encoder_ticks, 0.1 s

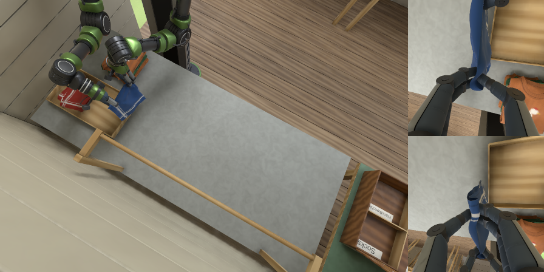R joints -9 23 93 49 -93 129, 586 -24 244, -5 23 -97, -25 -94 -21, 0, tips 0 -13 145, 12 3 146, -12 3 146. L joints -27 11 115 28 -112 114, 467 7 244, 16 17 -97, -24 -95 -21, 0, tips 0 10 142, 12 -3 146, -12 -5 144. Torso joints 742. Base. Camera 857 429 1157, -25 -1 -97, -25 97 5
1945,2305,3109,2607,994,3511,0,0,-13,145,12,3,146,-12,3,146,1743,2179,3355,2370,778,3342,0,0,10,142,12,-3,146,-12,-5,144,742,0,0,2048

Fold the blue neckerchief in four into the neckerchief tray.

1945,2305,3109,2606,995,3511,0,0,10,132,12,-15,136,-12,-17,136,1744,2178,3355,2370,777,3341,0,0,-7,133,12,15,136,-12,9,137,742,0,0,2048
